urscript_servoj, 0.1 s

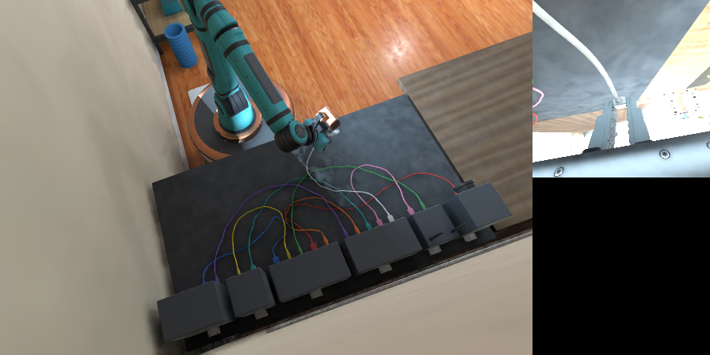R joints -36 -3 121 54 70 -110, 392 448 74, -42 64 -65, -84 -54 1, 15. Camera 1003 342 1133, -38 -11 -92, -3 99 -11
servoj([-0.6240, -0.0531, 2.1088, 0.9436, 1.2292, -1.9186])
rq_move(220)

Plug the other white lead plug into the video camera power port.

servoj([-0.6791, -0.0394, 2.0956, 1.0117, 1.0178, -1.7716])
rq_move(255)
